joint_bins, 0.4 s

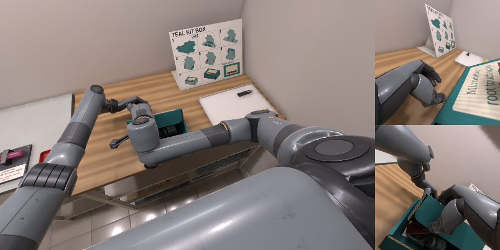R joints 38 31 -73 118 -9 -93 88, 497 14 999, 29 -2 -96, 96 -6 29, 45, tips 16 15 124, 26 76 125, 6 77 125, -15 75 121. L joints 45 13 -23 48 88 -68 -18, 615 -5 904, -50 -58 -65, -76 65 0, 28, tips 17 -25 124, 26 -69 125, 6 -69 125, -15 -70 121. Torso joints 756. Base. Camera 114 -26 1498, 51 -20 -84, -36 -93 0

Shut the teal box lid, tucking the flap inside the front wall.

120 128 92 109 57 132 163 120 129 128 128 128 128 128 128 127 128 128 128 128 128 128 128 129 128 128 128 76 128 128 128 128 128 128 128 128 128 128 128 128 128 128 128 128
